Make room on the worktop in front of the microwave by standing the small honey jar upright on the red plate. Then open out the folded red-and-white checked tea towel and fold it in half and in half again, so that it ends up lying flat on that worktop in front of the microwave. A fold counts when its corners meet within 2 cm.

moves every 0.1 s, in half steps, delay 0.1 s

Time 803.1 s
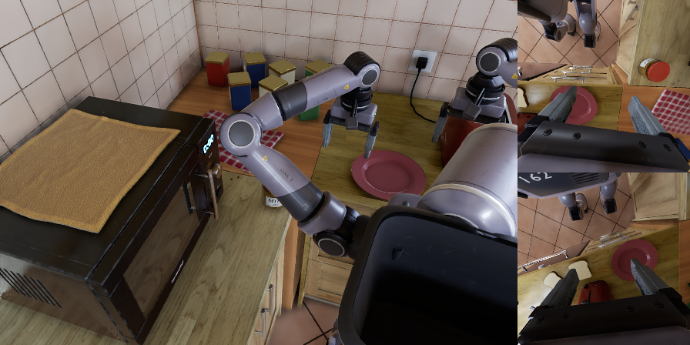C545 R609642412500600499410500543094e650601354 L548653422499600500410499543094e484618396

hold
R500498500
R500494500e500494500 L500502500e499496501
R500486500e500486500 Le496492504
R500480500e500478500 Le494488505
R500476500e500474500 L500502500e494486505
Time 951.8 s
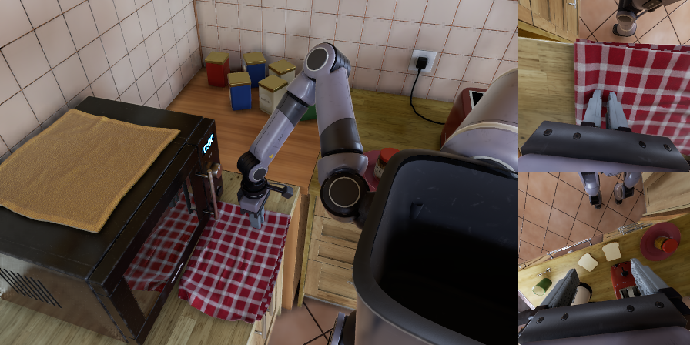C545 R656615401500600499410500543094e683574336 L493711410505600498466499406014e532602435

hold
hold
L501500501
L501502504
L503502506
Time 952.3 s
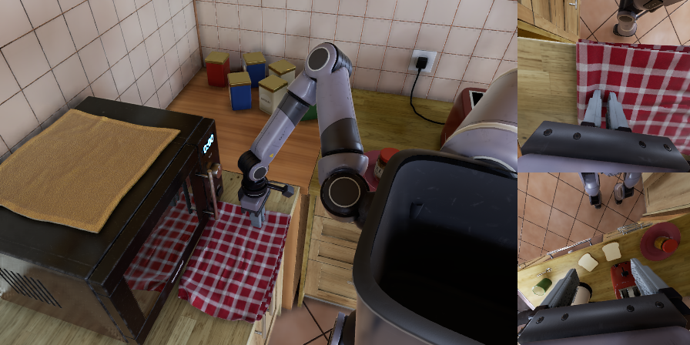C545 R656615401500600499410500543094e683574336 L493711411505600498466499406014e533602435

L504500507
L505500512501500499500
L506502513
L506502513
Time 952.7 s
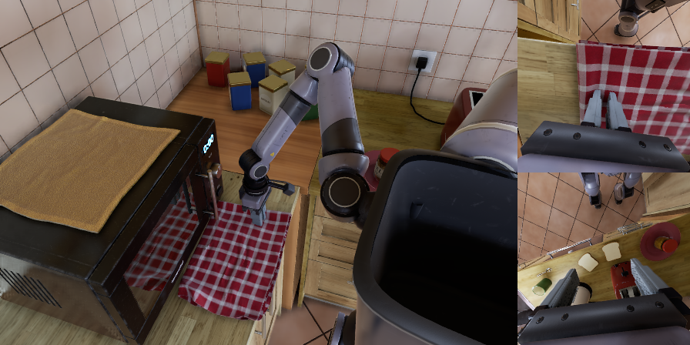C545 R655615401500600499410500543094e683574336 L494712413505600498466500406014e534602435

L506500513
L505500512
L505500509
hold
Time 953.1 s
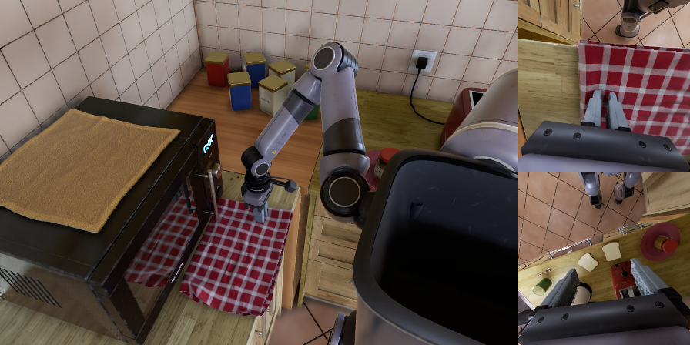C545 R655615401500600499410500543094e683574336 L495711415505600498466500406014e536602434

hold
hold
L500500503
L501500504
L503500506
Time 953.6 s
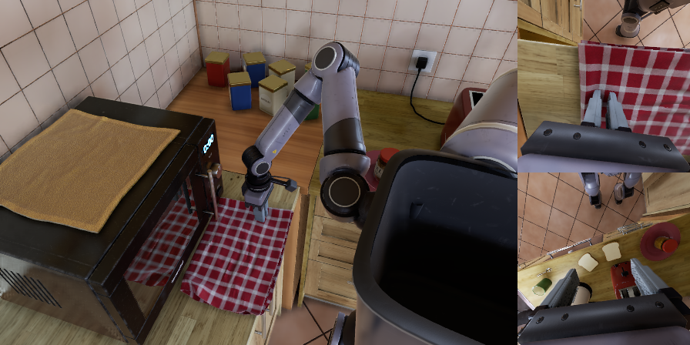C545 R656615401500600499410500543094e683574336 L495711416505600498466500406014e537602434

L502500509
L504500513
L506500516
L506500513
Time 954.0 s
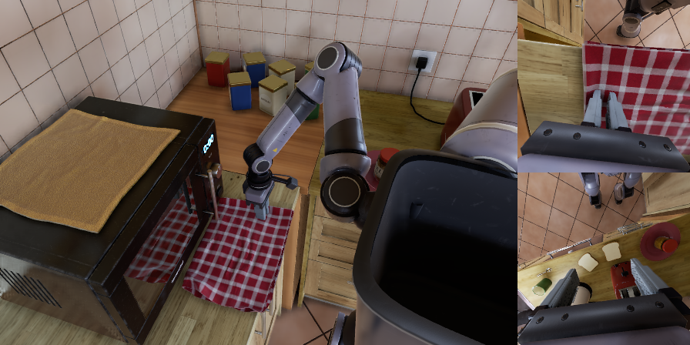C545 R655615401500600499410500543094e683574336 L496711418505600498466500406014e539602434

L504500510
L503500506
hold
hold
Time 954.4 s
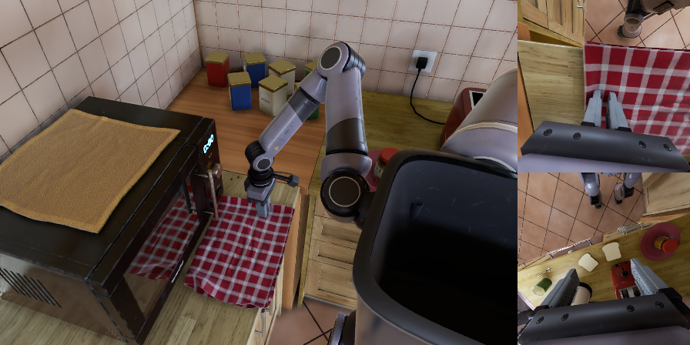C545 R656615401500600499410500543094e683574336 L497711419505600498466500406014e540602434

hold
L501500504
L502500509
L505500514e506496497
L506500516e509496498
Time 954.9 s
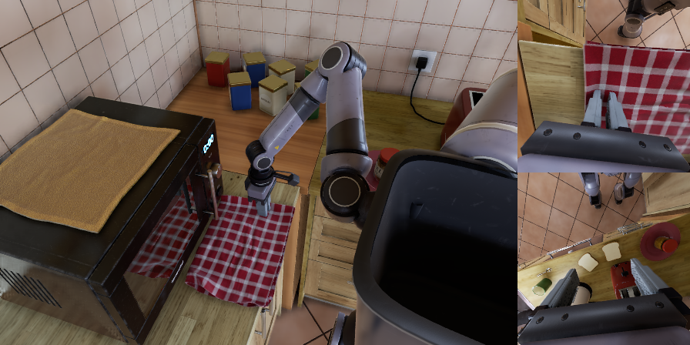C545 R656615401500600499410500543094e683574336 L498711421505600498466500406014e541602434

L506500513e510498499
L504500510e506500500
hold
hold
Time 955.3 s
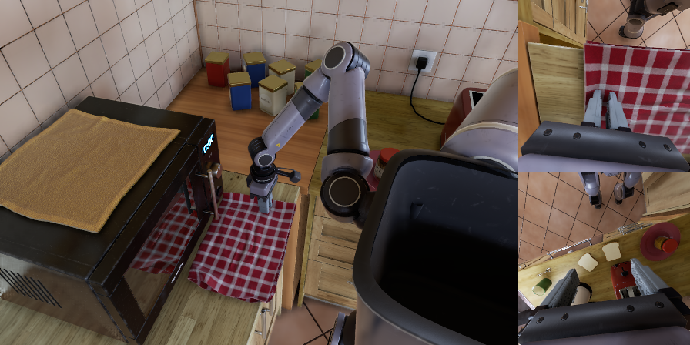C545 R655615401500600499410500543094e683574336 L498711423505600498466500406014e542602434

hold
L500494497
L497486494
L490478482
L481474466
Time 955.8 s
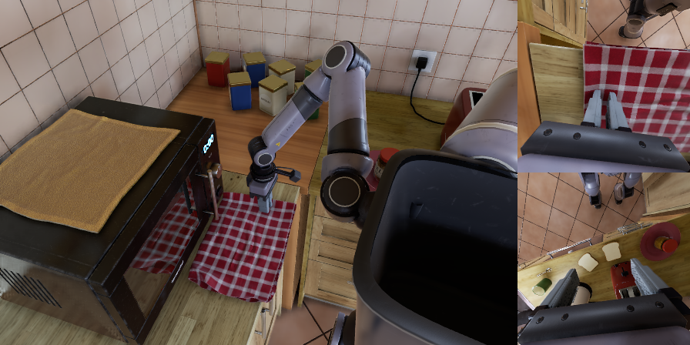C545 R656615401500600499410500543094e683574336 L498709422505600498466500406014e542600433

L472480448
L464490436
L465504437
L470518446
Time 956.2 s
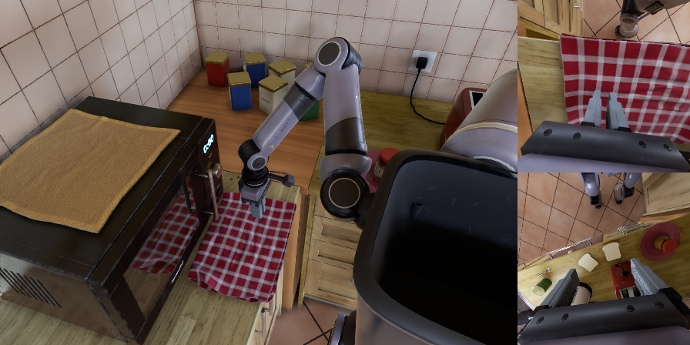C545 R656615401500600499410500543094e683574336 L491706411506600499466501406014e532599433

L479524459499500501500
L487524477
L495518491
L499510499
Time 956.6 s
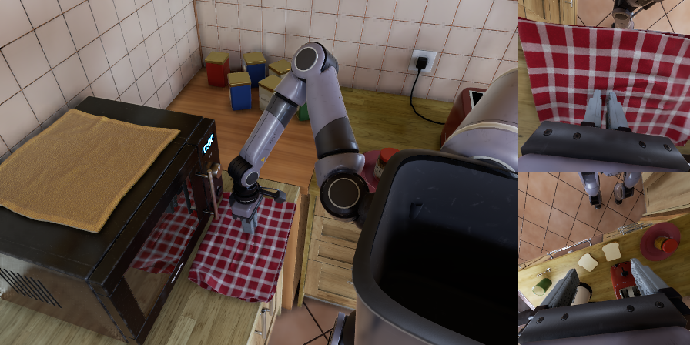C545 R655615401500600499410500543094e683574336 L488711403505600498466500406014e523602433

L500504500
hold
L501500504
L504500510
